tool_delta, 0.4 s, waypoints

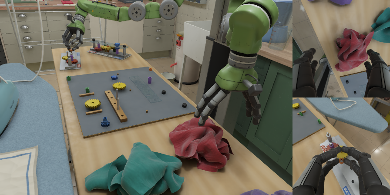R -391 368 1165, -19 70 -69, -97 0 26, 0, tips 18 -6 146, 18 7 146, -18 13 147, -18 -13 147. L 231 331 493, 0 100 0, -100 0 -9, 126, tips 18 74 147, 18 -74 147, -18 -74 147, -18 74 147. Base. Camera 454, 2 49 87, 100 -4 0

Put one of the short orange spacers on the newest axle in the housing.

R479500519t500502498i500496499m500495498r500505498 L500500501
